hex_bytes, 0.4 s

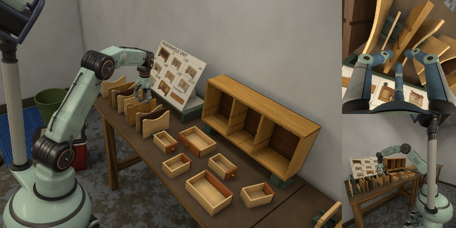R -104 800 1286, -1 100 1, -60 -1 80, 29, tips 0 -22 147, 20 11 147, -20 11 147. Base. Camera 943, 3 57 82, 100 -6 0

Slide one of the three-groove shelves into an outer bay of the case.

7F57FE93580B7EB7FDCB6800800800800800800800800800800800800
